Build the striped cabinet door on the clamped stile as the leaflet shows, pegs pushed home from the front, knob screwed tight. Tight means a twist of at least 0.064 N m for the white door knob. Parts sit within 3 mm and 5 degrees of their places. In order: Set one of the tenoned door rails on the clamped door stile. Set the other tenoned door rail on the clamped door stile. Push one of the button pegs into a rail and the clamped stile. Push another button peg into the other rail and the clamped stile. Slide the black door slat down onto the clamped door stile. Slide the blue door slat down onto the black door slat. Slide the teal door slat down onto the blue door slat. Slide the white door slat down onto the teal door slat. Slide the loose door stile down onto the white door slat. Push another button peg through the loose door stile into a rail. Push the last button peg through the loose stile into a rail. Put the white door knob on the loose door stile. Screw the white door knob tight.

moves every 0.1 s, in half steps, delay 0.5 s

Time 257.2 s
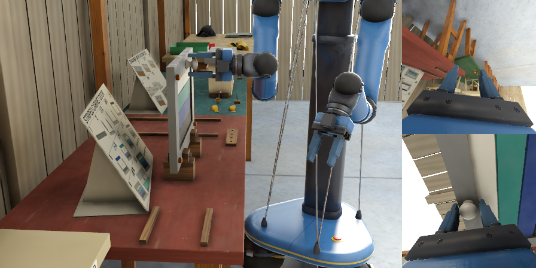C518 R486556600400499510500600507047e553590667 L574613535460579454574498433048e630601626

R500498500604500493500
R500500500604500493500
R501500502604500493500
R501500502591500493500
R500500500570500494500
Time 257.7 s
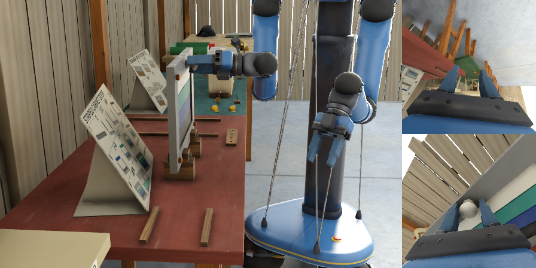C518 R486556600400500509508548587047e553590667 L574613535460579454574498433048e630601626

R500498500541500496500
R500498500515500499500
hold
R501500502500500500487
hold
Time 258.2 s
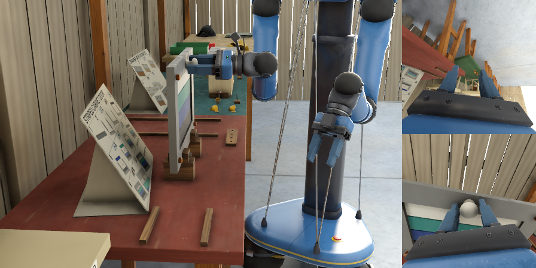C518 R486556600400500509508457590047e553590667 L574613535460579454574498433048e630601626

hold
hold
hold
hold
R500500500498500501500
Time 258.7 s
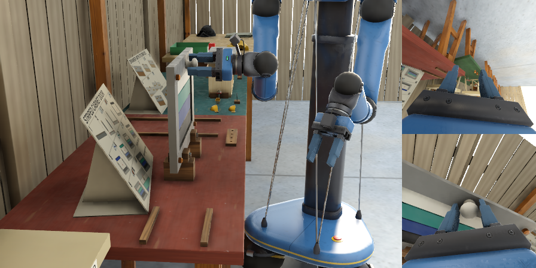C518 R486556600400500509507441580047e553590667 L574613535460579454574498433048e630601626

R500500500479500501496
R500500500455500504500
R500500500428500507500
R500498500407500508500
R500498500398500507500
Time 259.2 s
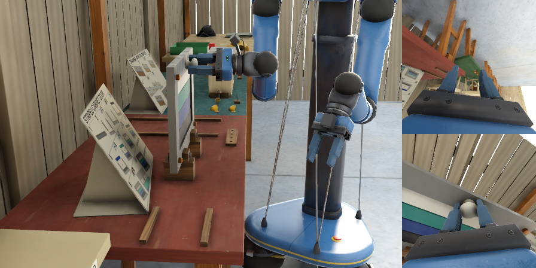C518 R486556600400500509507441580036e553590667 L574613535460579454574498433048e630601626

R500498500396500507500
R501498502395500508500
R501500502396500507500
R501500502396500507500
R500500500396502507500
